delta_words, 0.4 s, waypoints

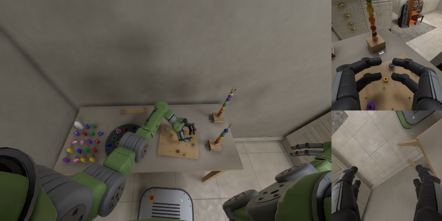R 646 592 156, 0 100 0, -83 0 56, 126, tips 18 -74 147, 18 74 147, -18 74 147, -18 -74 147. L 157 739 333, 72 53 -45, -53 1 -85, 20, tips 18 18 131, 18 -18 130, -18 -18 130, -18 18 131. Base. Camera 812, 0 81 58, 100 0 0

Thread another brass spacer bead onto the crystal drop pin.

R away 1 L right 2 down 44 away 2 tipaway 0t500500500i500500500m500500500r500500500 B500500500
